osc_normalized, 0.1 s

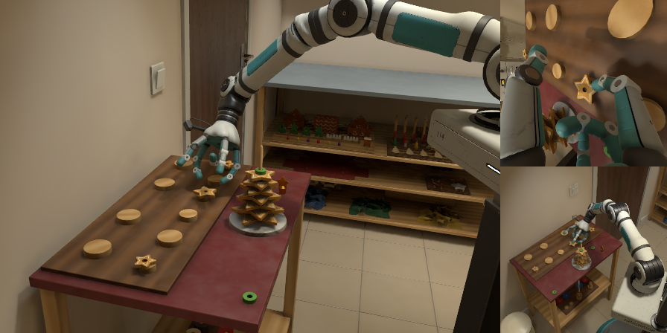R 612 -348 66, 32 57 -76, -81 -24 -53, 83, tips 0 -93 146, 33 -11 147, -12 -17 93, -20 28 147, -86 -28 147. Base. Camera 684 790 566, -14 -91 -38, -99 14 4

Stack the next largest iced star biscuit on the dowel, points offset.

[0.021, 0.036, -0.022, 0.000, 0.000, 0.000, -0.05, 0.000, 0.000, 0.000, 0.000, 0.000, 0.000, 0.000, 0.000, 0.000, 0.000, 0.000, 0.000, 0.000, 0.000, 0.000, 0.000, 0.000, 0.000]
